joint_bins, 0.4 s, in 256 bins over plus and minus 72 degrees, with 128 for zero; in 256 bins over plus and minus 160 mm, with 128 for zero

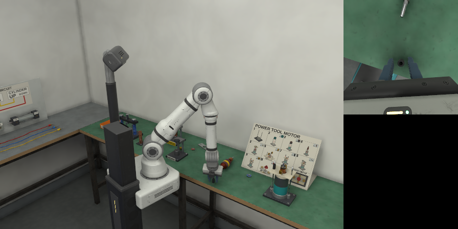R joints 40 36 141 98 20 10, 374 -164 822, 29 19 -94, 55 -84 -1, 33. Torso joints 528. Base. Camera -795 -1213 1899, 59 71 -38, 77 -64 -3

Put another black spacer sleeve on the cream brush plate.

128 128 128 127 128 129 0 128 128 128 128
